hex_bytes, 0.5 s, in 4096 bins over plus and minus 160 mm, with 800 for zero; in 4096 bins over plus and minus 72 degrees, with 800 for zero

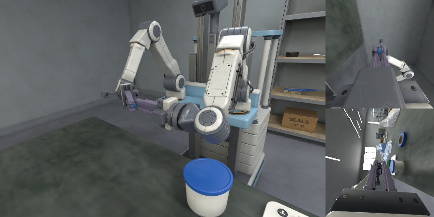R -107 174 494, 29 0 -96, 1 100 0, 13. L -82 174 495, -74 0 67, -2 -100 -2, 10. Camera 363, -2 36 93, 100 5 0

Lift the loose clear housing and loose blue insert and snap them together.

7FF8047FA800800800FF97E67F97FF7FE80E802FFF
